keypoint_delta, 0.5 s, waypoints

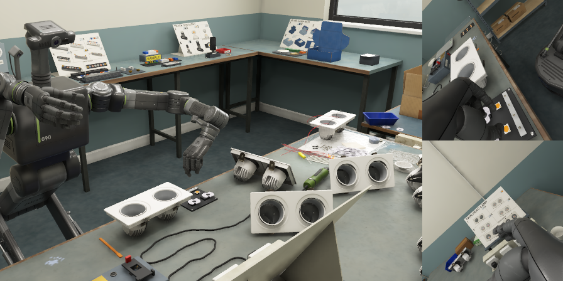R -338 331 1073, 95 21 22, 22 4 -98, 96, tips 15 -12 123, 21 106 124, 4 106 125, -13 107 122, -28 104 102. L -63 719 1474, 0 100 -1, 71 1 70, 11, tips 15 -28 124, 15 -65 125, 6 -44 74, -10 -41 66, -21 -39 60. Base. Camera 1572, 0 37 93, 100 -1 0

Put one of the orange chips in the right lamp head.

R500500500501500500501500500 L515551488503499502496499496t500500500i499500501m500500500r500500500l500500500 B500500500
